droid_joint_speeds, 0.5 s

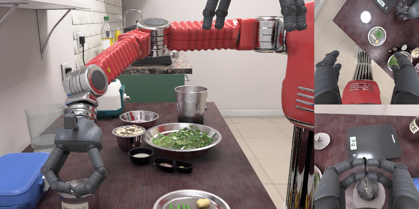R joints 98 40 -108 66 -64 40 -123, 745 -245 86, 44 42 -79, 72 -69 4, 3, tips 18 -12 132, 18 7 128, -18 7 129, -18 -10 132. L joints 135 4 -101 66 -52 98 -29, 510 -32 399, 0 0 -100, 0 -100 0, 126, tips 18 74 147, 18 -74 147, -18 -74 147, -18 74 147. Torso joints 349. Camera 987 246 406, -66 -70 -26, -72 69 -1

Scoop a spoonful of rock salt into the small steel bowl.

[-0.30, 0.29, 0.30, 0.31, 0.08, -0.62, -0.21, 1.00, 0.000, 0.005, -0.003, 0.000, 0.000, 0.000, 0.000, -0.002, -0.001, 0.000, 0.002, -0.001, 0.00, 0.00, 0.00, 0.00, 0.00, 0.00, 0.00, 0.00, 0.000, 0.000, 0.000, 0.000, 0.000, 0.000, 0.000, 0.000, 0.000, 0.000, 0.000, 0.000, 0.000]
